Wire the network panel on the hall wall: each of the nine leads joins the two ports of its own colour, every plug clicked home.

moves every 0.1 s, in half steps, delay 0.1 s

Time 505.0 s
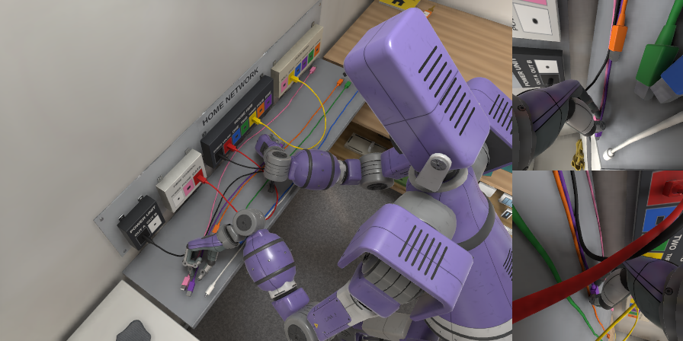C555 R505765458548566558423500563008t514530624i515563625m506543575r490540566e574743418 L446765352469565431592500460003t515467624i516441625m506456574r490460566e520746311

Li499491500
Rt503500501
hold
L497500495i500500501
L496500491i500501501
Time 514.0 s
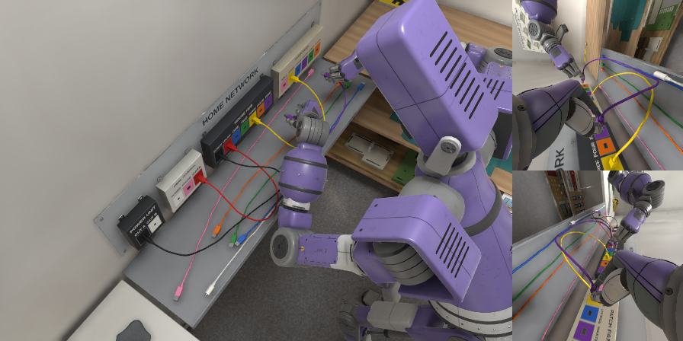C555 R550729505439566544442500418001t513535625i516558626m506544563r490542556e655695470 L518730460444566550433499426002t510467624i516443626m507455563r490457556e512731355

B500474499
B500481499
B500490500
R498498497500500500500
hold
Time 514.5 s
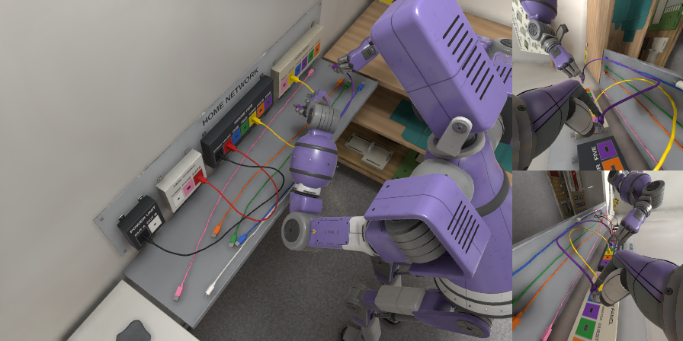C555 R557729514439566544442500418001t513535625i516558626m506544563r490542556e663695480 L524730469444566550433499426002t510467624i516443626m507455563r490457556e519731365

hold
hold
hold
hold
hold
R490506507 L490504507
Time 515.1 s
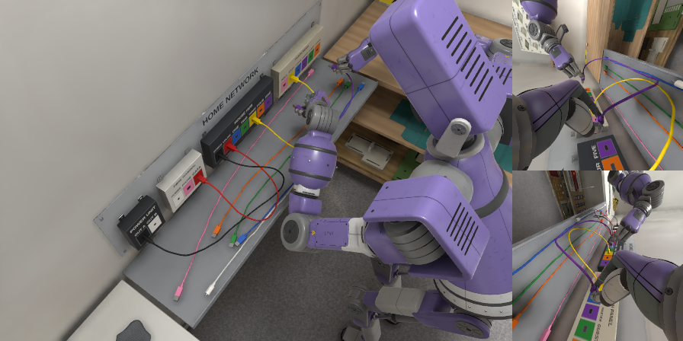C555 R556729514439566544442500418001t513535625i516558626m506544563r490542556e662695480 L524730468444566550433499426002t510467624i516443626m507455563r490457556e519731365

R479512515 L480510514
R470516524 L469516522
R462520526 L461520525
R459524529 L458522527
R458522527 L461520528502500499500
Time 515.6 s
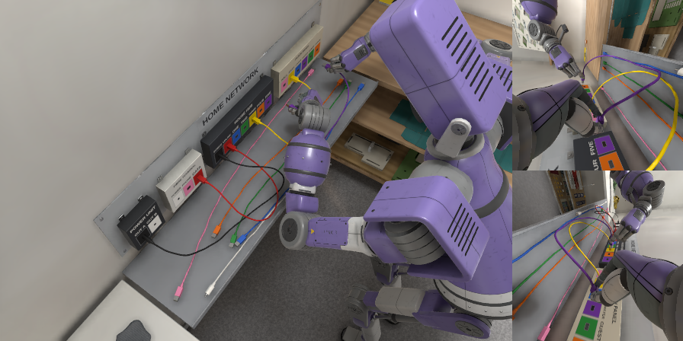C555 R550732518439566544442500418001t513535625i516558626m506544563r490542556e656699483 L518733472444566550433499426002t510467624i516443626m507455563r490457556e518730366

R461520525 L464518525
R468516520 L471516521
R477512516500498500500 L476512514
R485508510 L485508510
R492504506 L492504506
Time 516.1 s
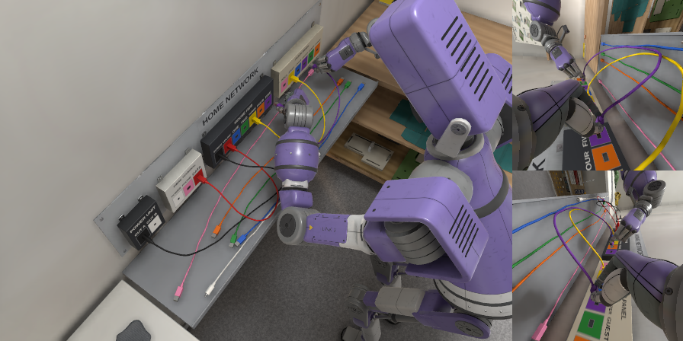C555 R541737524438566543443500418001t513535625i516558626m506544563r490542556e643708484 L509737478444566550433500426002t510467624i516444626m507455563r490457556e516728368

hold
R500500500
hold
L500500500500498500500
Lt503492498i501508498m500500501r500501501
L500500500i501507498m500501502r500501502
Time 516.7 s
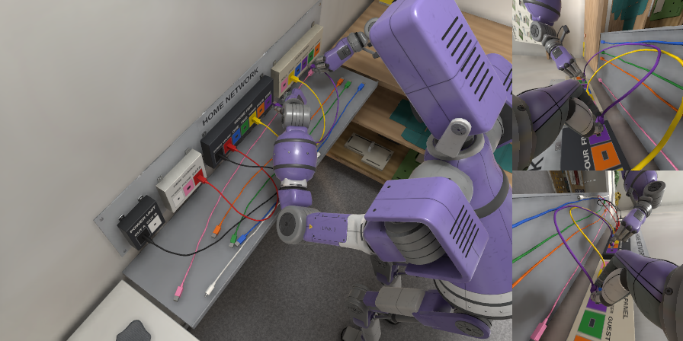C555 R540738525438566543443500418001t513535625i516558626m506544563r490542556e642708484 L508738479444566550433500425002t510467624i516444626m507455563r490457556e516728368

Lt503493499m500501503
Li501507498r500501502
Lm500500502r500501502
Li501506498
Lt503493498m500500501r500500501
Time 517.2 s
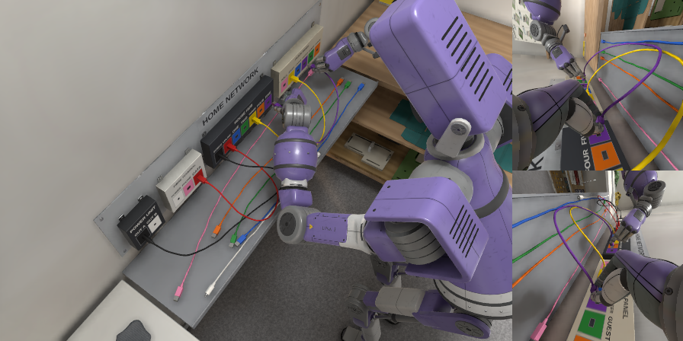C555 R540738525438566543443500418001t513535625i516558626m506544563r490542556e642708484 L508738479444566550434500425003t510467625i516443626m507456566r490458559e516728368

Lm500500501r500500501
hold
L500500500503494498500
L500502500507488493500
L501502502511482488500
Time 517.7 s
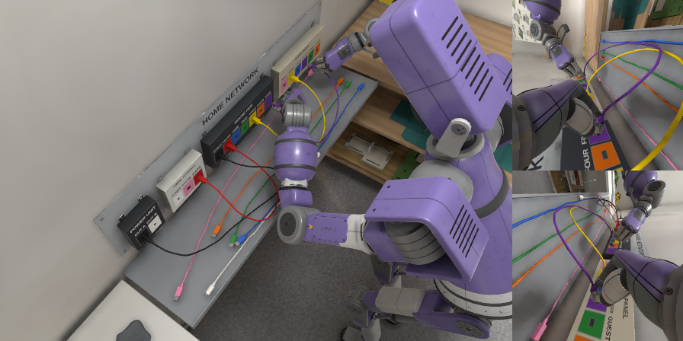C555 R540738525438566543443500418001t513535625i516558626m506544563r490542556e642708484 L508738479443566550435501424003t511467624i516443626m507456567r490459560e517728368

L501500502514480485500
L501498502512482486500
L500500500511484488500
L498500501509486491500
L501502502507490493500e508508497
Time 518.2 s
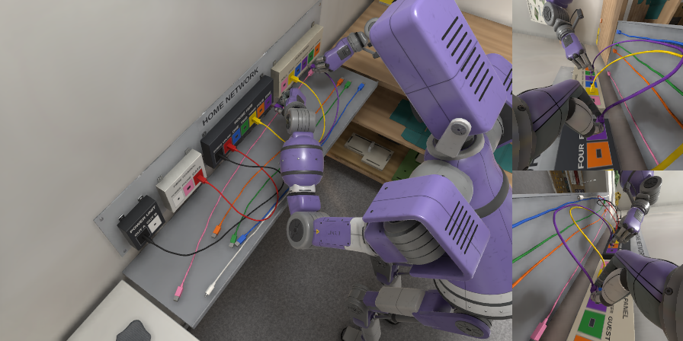C555 R540738525438566543443500418001t513535625i516558626m506544563r490542556e642708484 L508738479444568547449516416003t511467624i516443626m507456567r490459560e523734368

hold
hold
L500498500
hold
hold
R495500503496502501500 L495500503500500503500
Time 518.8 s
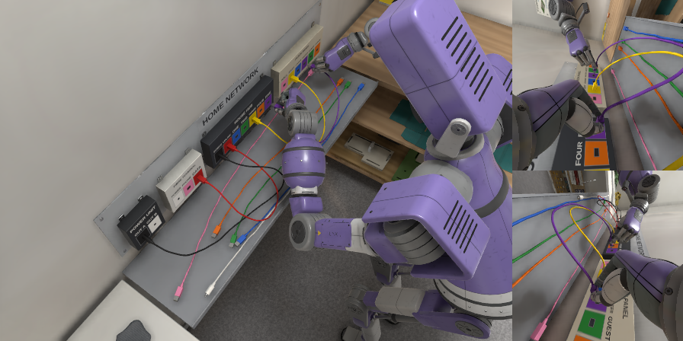C555 R540738525438566543443500418001t513535625i516558626m506544563r490542556e642708484 L508738479444568547453520414003t511467624i516443626m507456567r490459560e524734367

R490498507494502502500 L490498507
R487498509491502501500 L490498510498502504500
R487500509491504501500 L490498510499502506500
R487500509491504501500 L489498508499502506500
R489500508 L489500508
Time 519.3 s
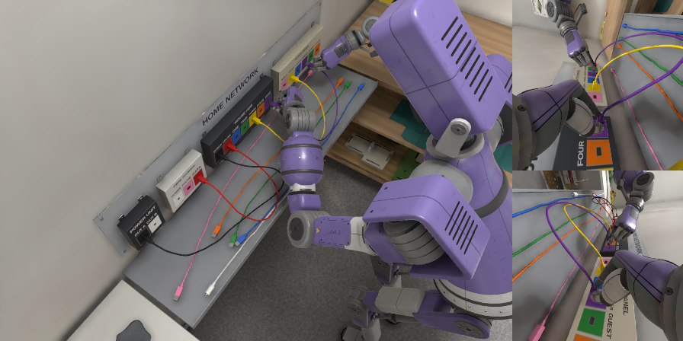C555 R538738526438567540441495419001t513535625i516558626m506544563r490542556e638710485 L506738481442567547451518414003t511467624i516443626m507456567r490459560e523733369

R492498506 L490502507
R492500506 L492500506
L491500504
L492500503t501491498i501507498
Li501508498m500500499r500500499
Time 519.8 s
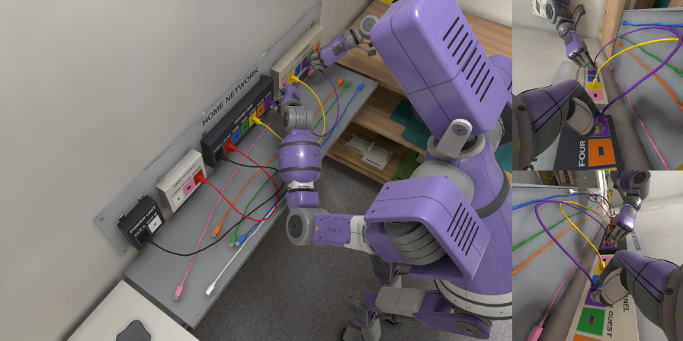C555 R536737527438568539441493420001t514535625i516558626m506544563r490542556e635710485 L504738482442566547451517415003t512467625i516443626m507456567r490459560e522732370

Lt500490497i502509497m500500498
Rt501519493m500501500r500501499 Li502510496m500500497r500499498
Rt502524491i504477490r500501500 Lt499484495i502515494
Rt505537481i507464479m500500501r500500501 L488502504t502469487i504528486m499500500
Rt508546472i509456469 L483502507t506455475i508540473
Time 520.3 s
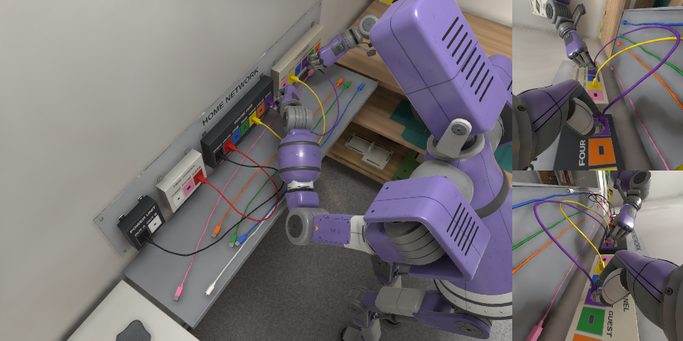C555 R536737527438568539441493420001t513535624i516558626m507545563r490543556e635710485 L504738482442566547451517415002t512467624i517444625m507456565r490458558e522732370

Rt508546471 L480502509t508452471i509543469m500499499r500500499
R497500502i509456469m500501499r500500499 L480502509r500500498
R492502506t509545472i510455468 L476502512
R488502511t509544473 L470502514t511454472i509543469m500500499r500499499
R485502513 L467502516
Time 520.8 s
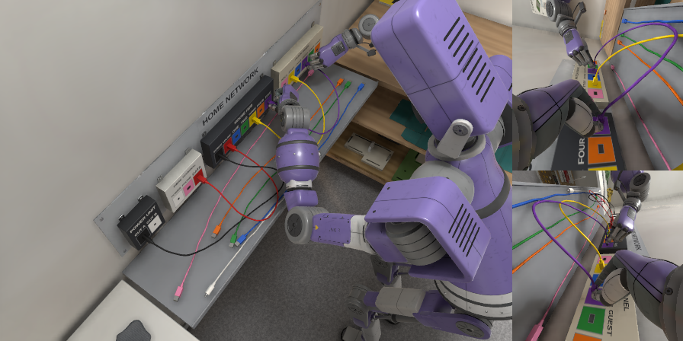C555 R536738528438568539441493420000t513538624i516559626m507545563r490543556e634710485 L503738483442567547451517415000t510465624i517445625m506455564r490458556e521731370

R483504514 L465504517
R481506518t507541474i511452467 L470504514
R478504521 L475504510
R476506522
R477504519t507541473i510452469
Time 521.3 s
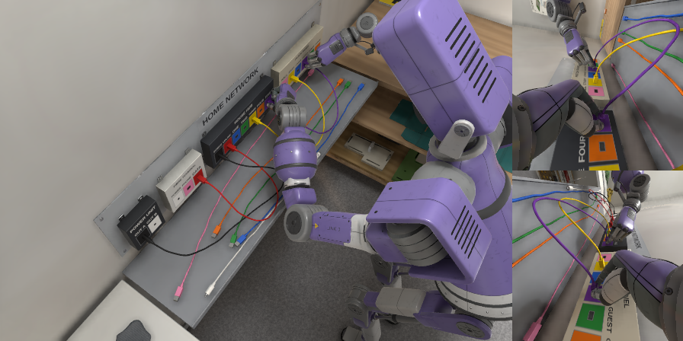C555 R534738530438569539441493420000t515540623i516562626m507545563r490543556e630711486 L501738484442567547451517415000t512464623i517443625m506455563r490457556e520729371

R475506517 L484504509
R477506516 L489502505
L489502505
L489502505
R485506506
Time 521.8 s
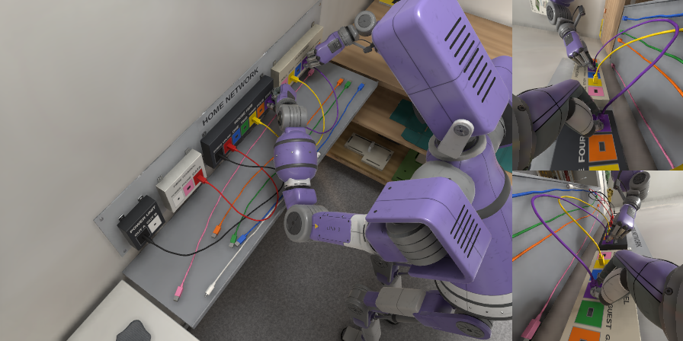C555 R533738531438569538442493419000t518542622i516564626m507545563r490543556e629710486 L501738484442566547451517415000t512464623i517443626m506455563r490457556e520730371

R490504500
R490504500
hold
hold
R493502500t502522490i504471489 L494500502t505475490i504526488
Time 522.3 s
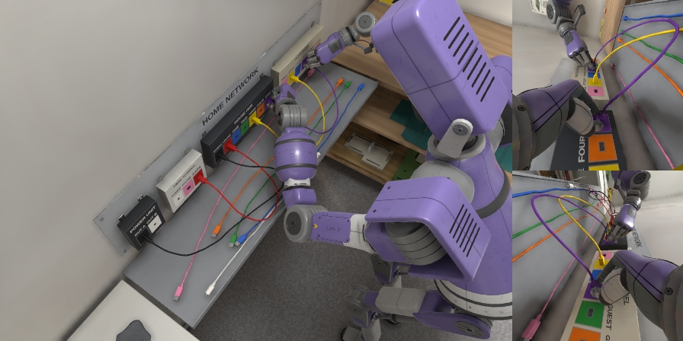C555 R534738531438568539441493420000t517542622i516564626m507545563r490543556e630711486 L501738484442566547451517415000t512464623i517443626m506455563r490457556e520730371

R500500500t501500500i500499500e511494502 L498500501t500501500i500501500
Rt500499500i499501500 L500500500i500499500
R501502502i499502499 L500498497t500501500i500498500
R503498498t500499499i500502499 L512486489t500501499i500498499
R508492494t500498500i500502500 L526474474t501502499i500498499
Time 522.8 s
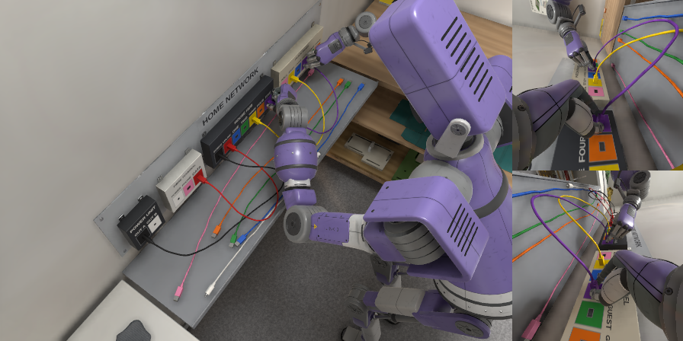C555 R534738531438568539441493420002t518539623i516566626m507545563r490543556e631710486 L501738483441566547451517415004t511467624i517440626m506455563r490457556e521730371

R515486490t500498500 L534464451500498500500t502504500i499497499m500502503r500502504e490506468
R520484486t500499500 L532462431500496500500i499497500m500502504r500501505e478504452
R523482484t499495501i500498500m500499505r500499504 L511472412497490500500t502501501m500501507r500501505e489516442
R523484484t498494501i499496499m500499506r500498506 L487492402497484500500t502500501m500500506r500501505e501528436
R525480487t498495501m500500506r500498507 L468504398497476500500i499500500r500501504e507528429
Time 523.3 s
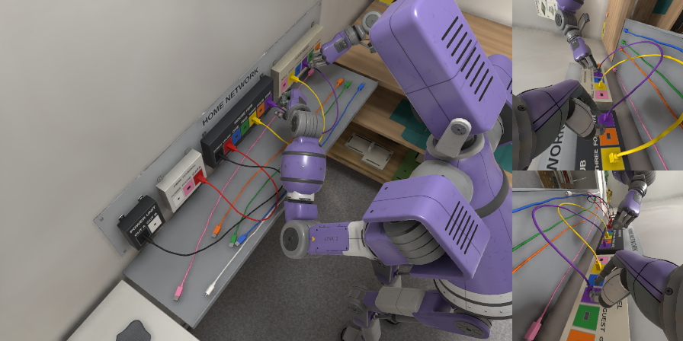C555 R538734527438568540441493420006t517535623i516567626m507544566r490542558e637708486 L507730466439566544455517412008t514470624i516436625m506457569r490458561e518733361

R526482489502500499500t499497501m500501504r500499505 L458510402496470498500m500499503r500501504
R528486490503500500500t499498501m500500502r500500504 L456510406494464499500m500500502
R529490492i500499500m500500502 L453512406494460499500m500500502
R528496502502500503500m500500502 L454512407494460499500
R527504508504498502500 L454512407494460499500
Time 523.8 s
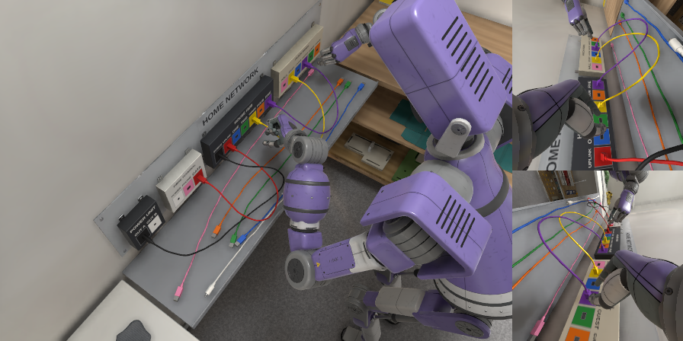C555 R546730525438567541440494420009t515530624i515564625m507544571r490541565e646704485 L496732440430568522483514403008t515470624i515436625m507457573r490460566e521739345

R521514512504498502500m499500502 L454512407494460499500
R513520518504500502500 L456512409494460499500
R505524518 L456512409494460499500
R500528517503500500500m500499501 L452512407493458500500
R494528516506500501500 L452512407493458500500
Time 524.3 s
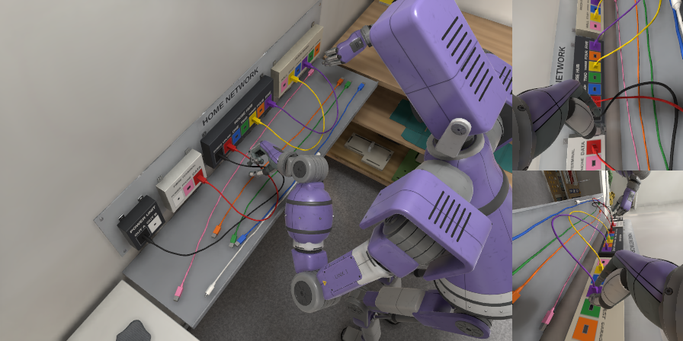C555 R549734529437565542441495419009t515530625i515564625m506544573r490541566e649705484 L484735415428569494518510402008t515470624i515436625m507457574r490460566e524741333

R490528514 L453512409496460501500
R489528512504500502500 L453512406496460501500
R489528512504500502500 L452512404494458499500
R486528512504500502500 L453512409494460499500
R486528512504500502500 L454512410494462499500
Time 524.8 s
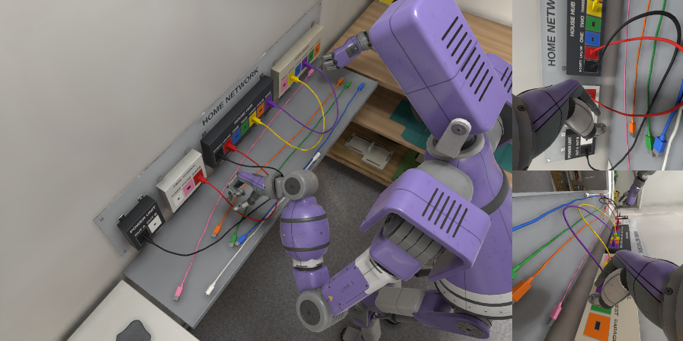C555 R547741533436562545441497419008t515530625i515564625m506543574r490541566e644710483 L472738389436569466552506415008t515470624i515436625m507457574r490460566e527741323

R485526510 L453512409494460499500
R485524510503500500500 L453512409494460499500
R485526510506500501500 L451510410496462501500
R485528510 L450512405496462501500e495486472
R485528510503500500500 L452512404496466501500
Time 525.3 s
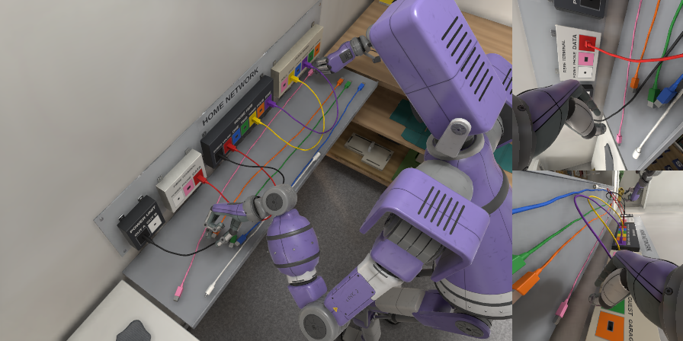C555 R543749536435559547442499419008t515530625i515564625m506543574r490541566e638714482 L460741364453567443578502438008t515470624i515436625m507457574r490460566e528740315

R484526512 L450512405494470499500
R485526510 L449520411497478500500
R485526510 L448528419497484500500
R487524509 L454542445498490501500
R489518508501500502500 L460548472
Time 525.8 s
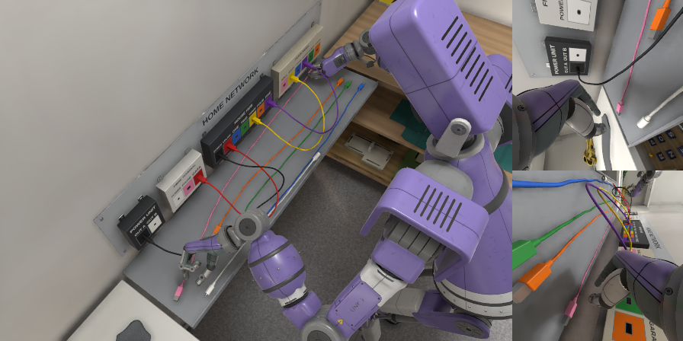C555 R539755538434559547442500419008t515530625i515564625m506543574r490541566e630717482 L447746340467566432590500457008t515470624i515436625m507457574r490460566e528736307

R493514507 L472546495
R493510505 L482534505500500500500
L492520506
hold
hold
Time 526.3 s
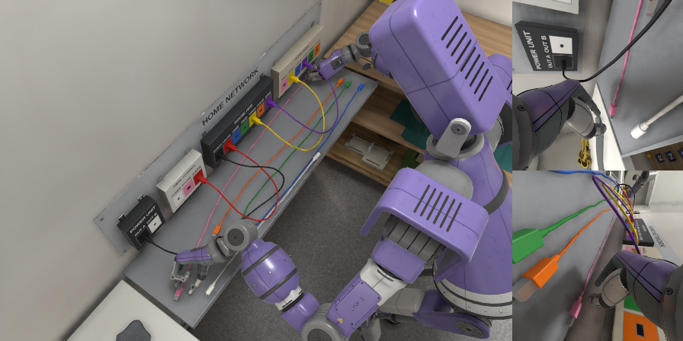C555 R537758539434558547442500419008t515530625i515564625m506543574r490541566e626718482 L442755339468565431591500458008t515470624i515436625m507457574r490460566e528737308

hold
R495506506
R488510511
R479514512
R479518515
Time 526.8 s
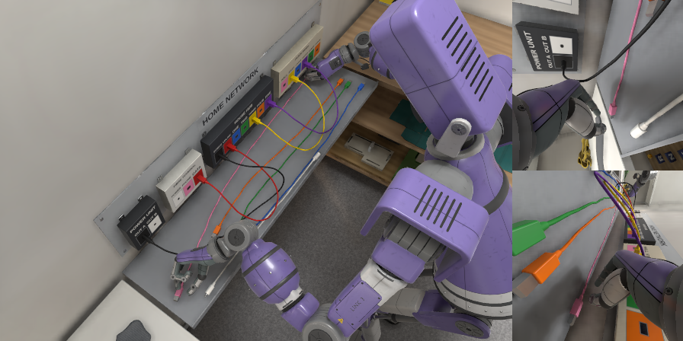C555 R536760541434558547442500418008t515530625i515564625m506543574r490541565e623718482 L442755339468565432591501458008t515470624i515436625m507457574r490460566e528737308

R480524514r500500501 L498500501
R490526507499500498500
R505520494
R521510485
R529506482e550510494
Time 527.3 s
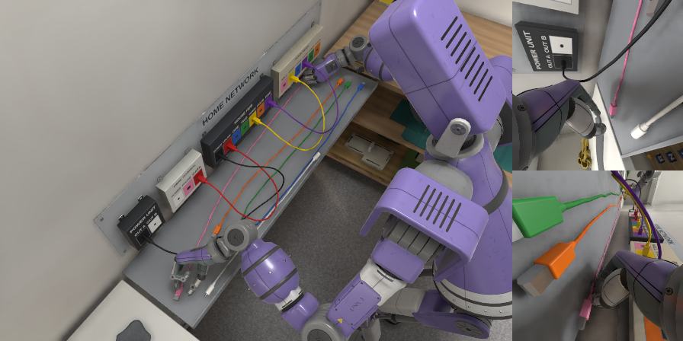C555 R534765541434558547443500418008t513531624i515564625m506543574r490540566e616718482 L441755339468565432591501458008t515470624i515436625m507457574r490460566e528737308

R531504481t503499500
R529502479
R529498479t504499500
R523490484
R516482488t503500500
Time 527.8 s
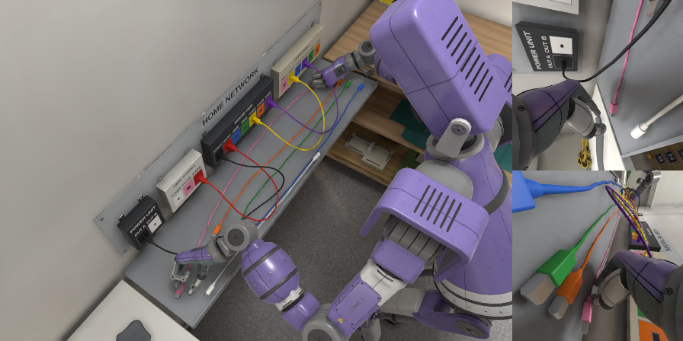C555 R541765537434559547442500418009t514530624i515564625m506543574r490540566e629721480 L442755339468565432591501458008t515470624i515436625m507457574r490460566e528737308

R510474493
R505472497t499500500
R503476498
R502480499
hold
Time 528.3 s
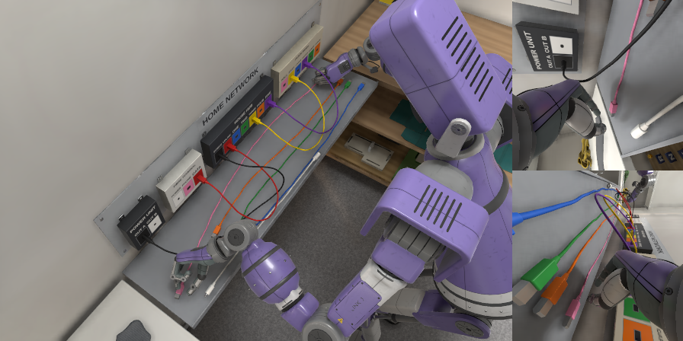C555 R543759535434559547442500418009t516530624i515564625m506543574r490540566e635719480 L442755339468565432591501458008t515470624i515436625m507457574r490460566e528737308

R500496500
hold
hold
R502500503498506497500i500501500
R506498505495514493500
R505498504493522493500
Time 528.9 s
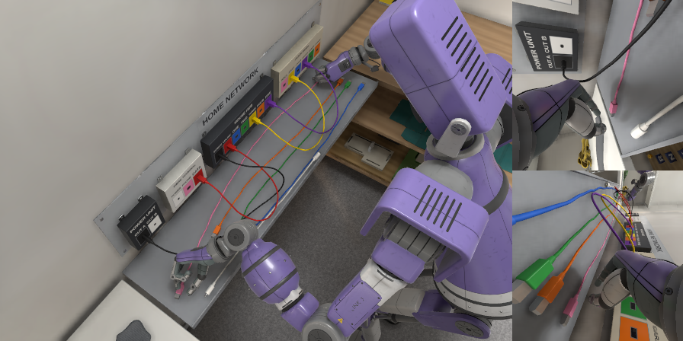C555 R544757536436560548440500420009t515530624i515564625m506543574r490540566e636718480 L442755339468565432591501458008t515470624i515436625m507457574r490460566e528737308

R504498502491526491500
R502498503491530491500e525478507
R502496503490534492500
R501498502490536492500
R501498502491536494500
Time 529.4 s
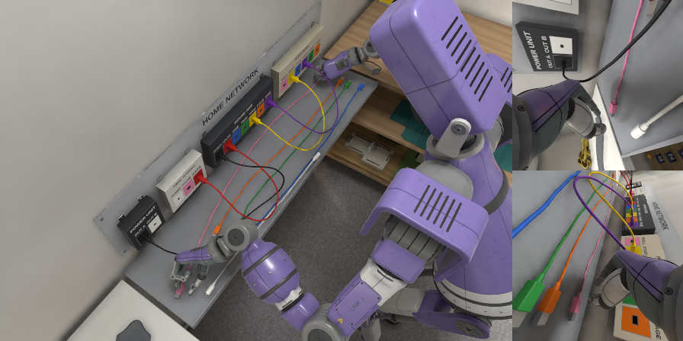C555 R545757537455569557421499439009t515530624i515564625m506543574r490540566e642714482 L442755339468565431591501458008t515470624i515436625m507457574r490460566e528737308

R501496504493536497500
R502498503493536497500
R501498502494538499500
R502498503498538501500
R501498504501538502500
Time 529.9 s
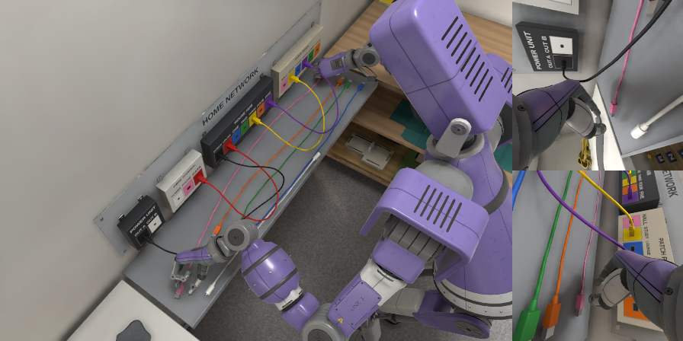C555 R547757538478573565405499468009t515530624i515564625m506543574r490540566e644710483 L442755339468565432591501458008t515470624i515436625m507457574r490460566e528737308

R501500504503536500500
R501500504504538499500
R503500505509538499500
R503498505510536498500
R503500505509532499500
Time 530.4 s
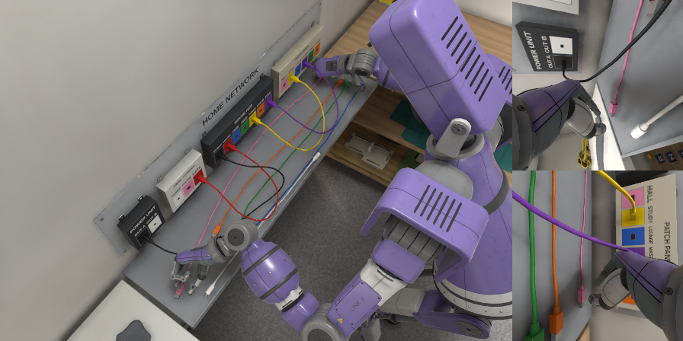C555 R548757539500570572400500501009t515530624i515564625m506543574r490540566e640720478 L442755339468565432591501458008t515470624i515436625m507457574r490460566e528737308

R505498507509526499500
R509498509508522497500
R513496515
R517496517502504499500
R514498512
